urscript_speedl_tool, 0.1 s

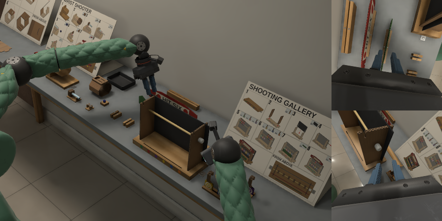R 209 965 1120, -4 62 78, 84 -41 37, 30. L -17 1021 1557, 27 93 -25, -68 0 -73, 24. Base. Camera 1124, 3 58 81, 100 -4 0

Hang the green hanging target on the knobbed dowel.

speedl(in_tool([-0.042, 0.008, -0.016, -0.38, -0.10, 0.63]), a=5) # right
rq_move(185) # right
speedl(in_tool([0.000, 0.000, 0.000, 0.00, 0.00, 0.00]), a=5) # left
rq_move(200) # left
set_base([0.000, 0.000, 0.00])
